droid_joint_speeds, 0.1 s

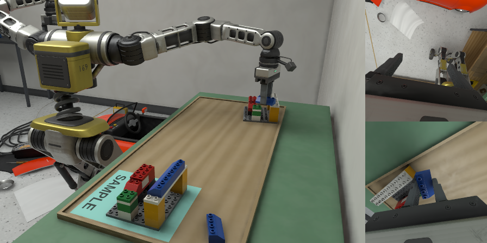R joints 107 40 87 74 75 85 -10, 154 -700 931, -1 0 -100, -97 24 0, 31. L joints 14 113 12 118 123 -101 31, 288 364 1073, 0 0 -100, 0 -100 0, 110. Torso joints 338. Base. Camera -951 -834 1272, 86 36 -37, 38 -92 0

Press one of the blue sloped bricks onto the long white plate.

[-0.14, -0.11, 0.01, -0.40, 0.09, 0.16, 1.81, 1.00, -0.01, 0.00, 0.00, 0.00, 0.00, 0.00, 0.00, 0.00, 0.000, 0.000, 0.000, 0.00]
